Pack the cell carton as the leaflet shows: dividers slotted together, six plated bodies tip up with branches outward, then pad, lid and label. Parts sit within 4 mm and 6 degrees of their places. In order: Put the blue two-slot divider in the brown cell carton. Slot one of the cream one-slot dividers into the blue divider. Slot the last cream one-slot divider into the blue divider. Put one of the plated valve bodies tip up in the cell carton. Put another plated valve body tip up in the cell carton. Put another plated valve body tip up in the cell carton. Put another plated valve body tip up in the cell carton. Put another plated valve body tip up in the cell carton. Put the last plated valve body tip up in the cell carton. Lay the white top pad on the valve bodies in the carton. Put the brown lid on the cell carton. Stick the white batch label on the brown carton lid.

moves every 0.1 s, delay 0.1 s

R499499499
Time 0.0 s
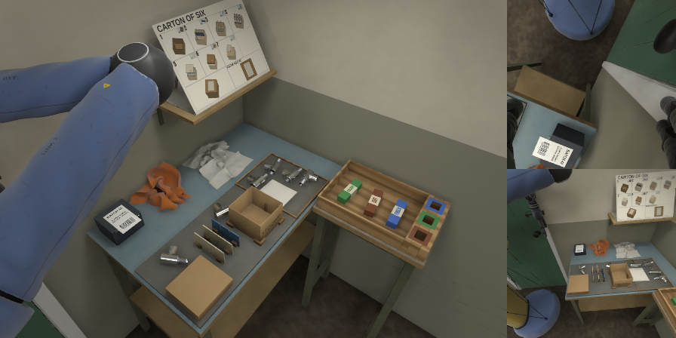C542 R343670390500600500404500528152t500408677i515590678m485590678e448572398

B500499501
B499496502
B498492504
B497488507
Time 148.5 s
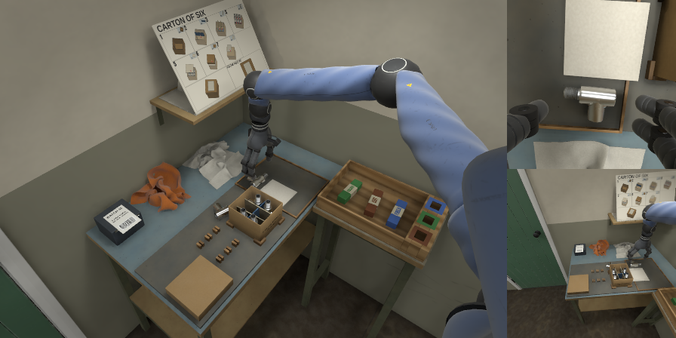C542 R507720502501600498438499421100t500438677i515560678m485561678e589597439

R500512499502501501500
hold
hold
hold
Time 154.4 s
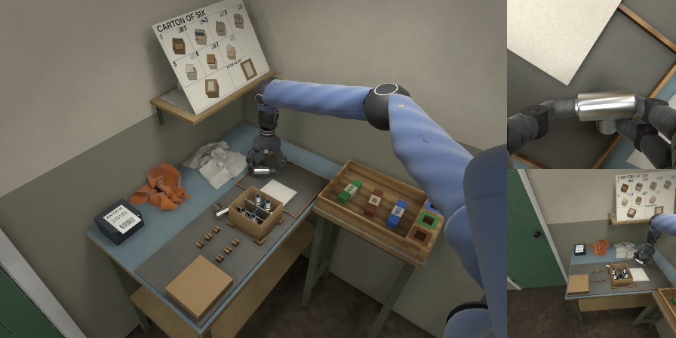C542 R513733514498600500401498514069t500451676i515546678m485540677e588614439

Rt500498500i500503500m500503500
Rt500497500i500504500m500504500
Rt500495500i500506500m500510500
Rt500496500i500505500m500509501
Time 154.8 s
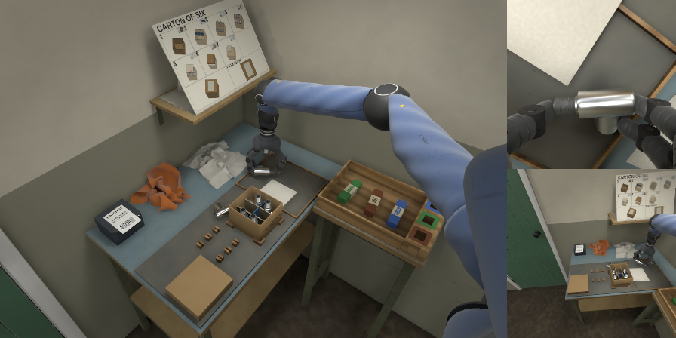C542 R513733514498600500401498514079t500447676i515551678m485545677e588614439

Rt500499500
R500497498500500499500t500501500i500501500
R502495499500500498500
R502489499500500498500m500501500
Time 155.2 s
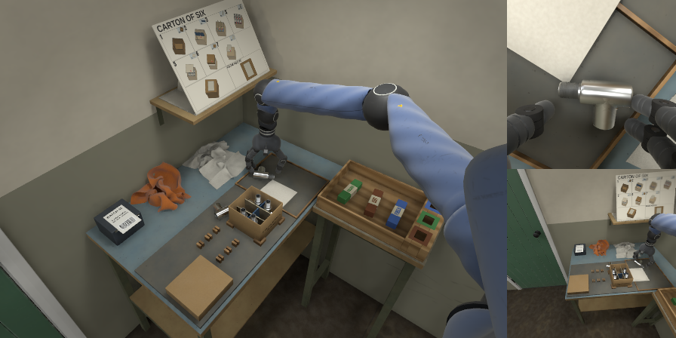C542 R513732514499600500401499514085t500446676i515556678m485551678e587614439

R501480499i500498500e490487501
R500476498i500497500e493482500
R500479498i500497500
R500487498i500498500
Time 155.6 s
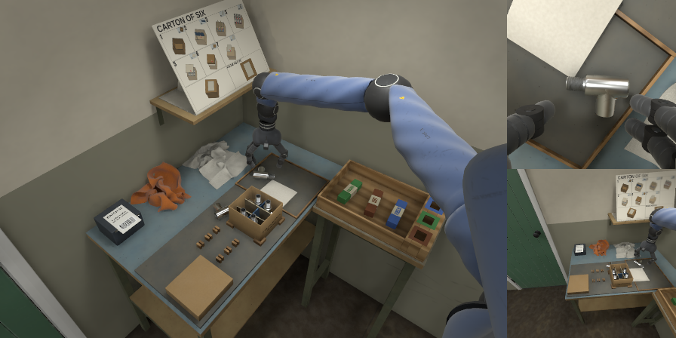C542 R514724514500600500401500514084t500446676i515553678m485552678e588607439

hold
hold
hold
hold
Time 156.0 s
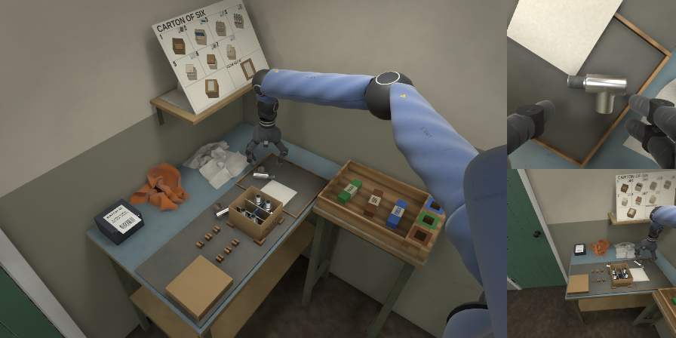C542 R514723515500600500401500514084t500446676i515552678m485552678e588606439

R499498498500490500500
R498499497501480500500
R497500497502473500500
R497501498502469501500
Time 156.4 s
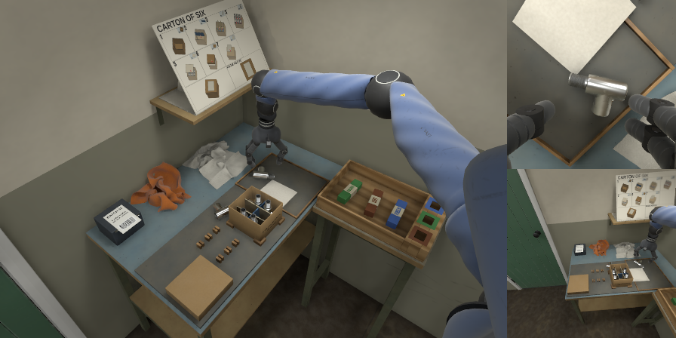C542 R513723514500600501400500493084t500446676i515552678m485552678e588605439

R496500498501467501500e494495501
R496500498502467501500e496494500
R496500498502466502500e497496499
R497502497501467502500t500504500i500496500m500496500e497497500
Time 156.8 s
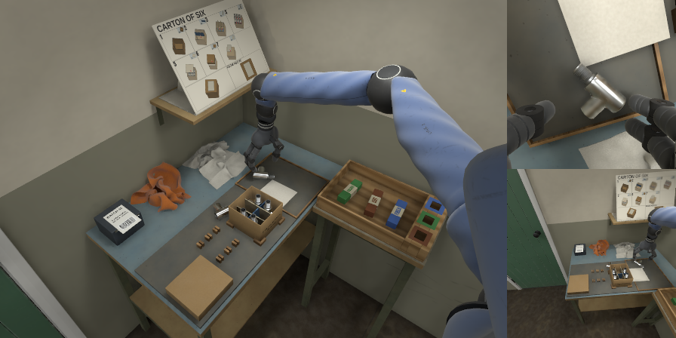C542 R511724514498600503417500445084t500446676i515552678m485552678e588602439

R496500498501467502500t500505500i500495500m500495500
R497501498501467502500t500505500i500495500m500495500
R496501497501467502500i500498500m500498500
R496500498501467502500t500507500i500494500m500495500e495507500
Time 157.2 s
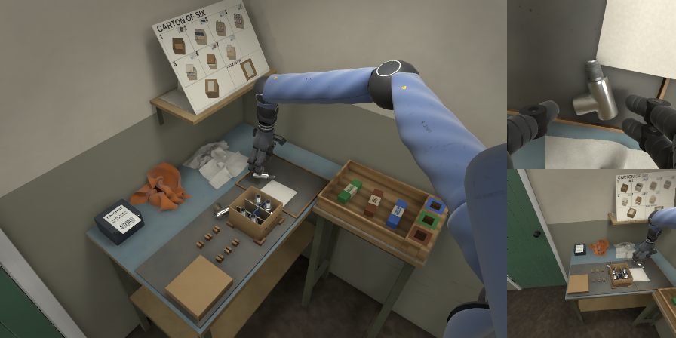C542 R509726513493600501462498408074t500451676i515548678m485547678e588598439

R497500498500474502500t500503500i500498500m500498500
R499500498500482502500t500500501i500499500m500499500
R499497498500490501500t500498500m500501500
R500498498t500498500
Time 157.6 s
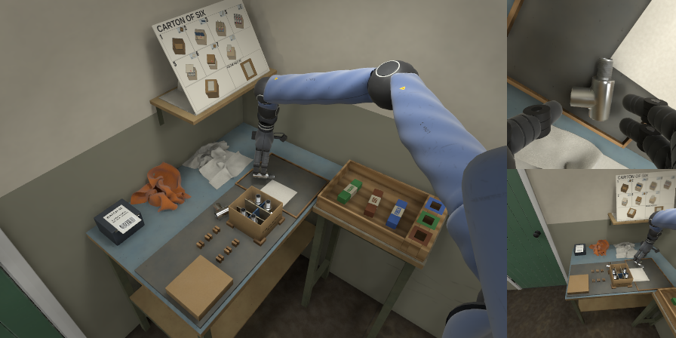C542 R508726513491600499490498401069t500454677i515545678m485545678e588599439

hold
hold
R501504499500504500500
R501511499500507500500
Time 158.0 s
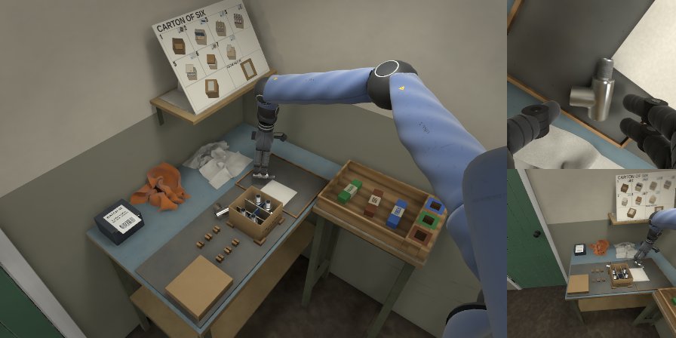C542 R508727513491600499489498401071t500452677i515545678m485545678e587599439

R500515498501505500500
R500516498
R500513498
R500510498
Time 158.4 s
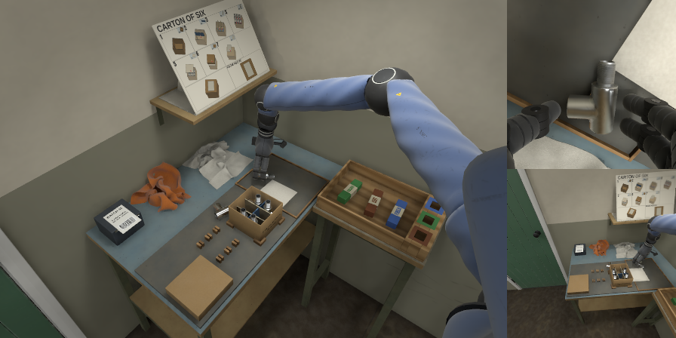C542 R508734513491600500484498401071t500452677i515546678m485545678e587603439

R500507498
R500503499
R500500499
hold
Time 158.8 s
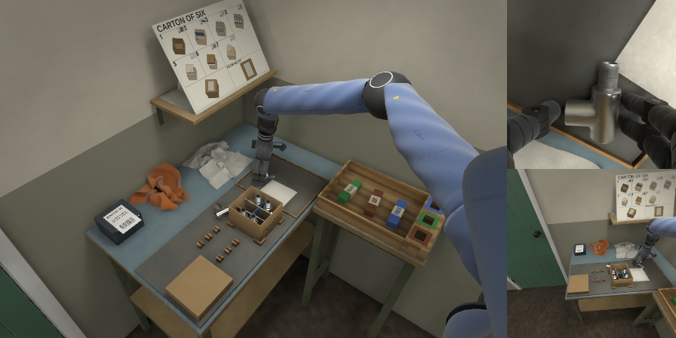C542 R508737513491600500484498401071t500452677i515546678m485545678e586606439

hold
R500498498500500500500t500508500i500492500m500492500
Rt500512500i500488500m500488500
Rt500512500i500488500m500488500
Rt500512500i500488500m500498500
Rt500501500i500499500m500499500
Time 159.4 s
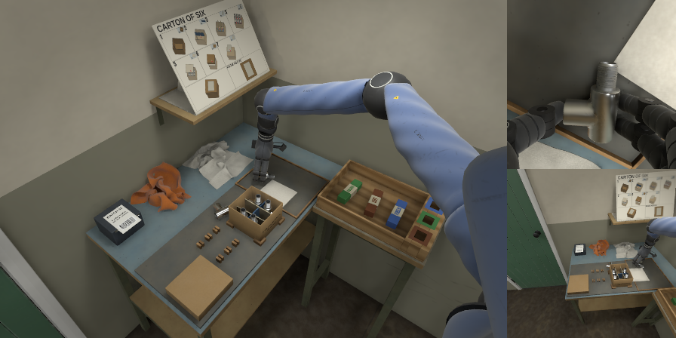C542 R508737513491600500484498401053t500461677i515537678m485537678e586606439

Rt500508497i500494498m500493498
Rt500516495i500487496m500486497
R501497499t500522493i500482495m500482496
R501492499
